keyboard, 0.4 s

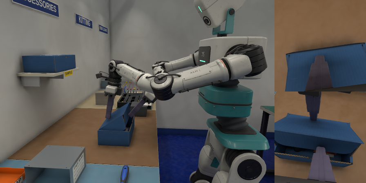R -29 334 965, -64 77 5, 8 0 100, 0. L -148 335 941, -19 98 2, 8 0 100, 0. Base. Camera 449, 0 21 98, 100 -1 0

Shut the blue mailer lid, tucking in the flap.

R> d9 f11 s1 L> d3 f7
